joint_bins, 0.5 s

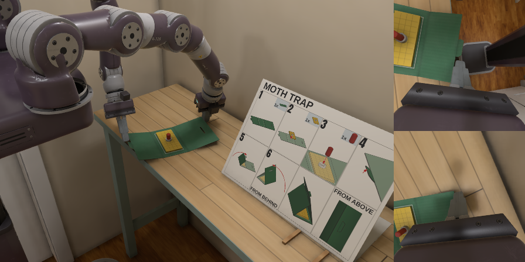R joints -12 96 -4 48 39 33 86, 594 1 26, 13 38 -92, 96 -28 1, 0. L joints -2 54 54 78 85 30 -11, 306 71 24, -15 -49 -86, -96 28 0, 0. Torso joints 902. Base. Camera -108 -844 695, 51 66 -55, 78 -62 -1

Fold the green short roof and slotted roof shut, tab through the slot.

128 112 135 146 136 122 118 0 126 124 123 133 124 129 135 0 128 128 128 128
